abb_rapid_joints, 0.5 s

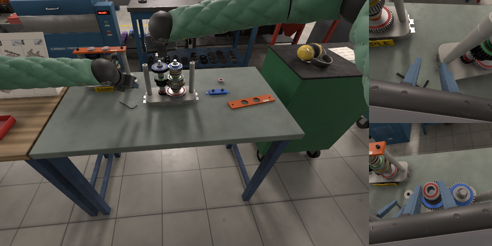R joints 107 27 -108 104 -124 61 81, 885 29 238, 70 13 -70, 17 -98 0, 34. L joints 98 48 -112 111 -133 45 66, 858 167 108, 66 -24 -71, -34 -94 0, 37. Torso joints 636. Base. Head -6 45. Camera 145 -6 576, 69 -7 -72, -10 -100 0
T_ROB_R: MoveAbsJ [107.2,26.7,-108.4,103.8,-124.0,61.3,80.9], vmax, fine, tool0;
T_ROB_R: g_MoveTo 33.8;
T_ROB_L: MoveAbsJ [98.1,48.2,-111.8,111.5,-133.2,45.5,65.7], vmax, fine, tool0;
T_ROB_L: g_MoveTo 37.4;
Set_torso [635.7];
Set_base [0.0,0.0,0.0];
Set_head [-5.6,45.4];

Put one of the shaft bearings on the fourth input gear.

T_ROB_R: MoveAbsJ [105.4,26.6,-108.7,103.6,-126.0,61.0,81.8], vmax, fine, tool0;
T_ROB_R: g_MoveTo 0.2;
